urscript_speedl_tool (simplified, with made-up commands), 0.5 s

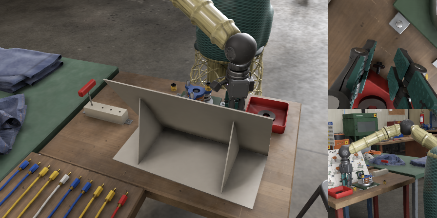R 186 615 735, 0 100 0, -1 0 100, 29. Camera 658, -4 62 78, 100 7 0

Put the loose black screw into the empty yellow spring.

speedl(in_tool([0.001, -0.001, 0.042, 0.00, 0.00, 0.00]), a=5)
rq_move(188)
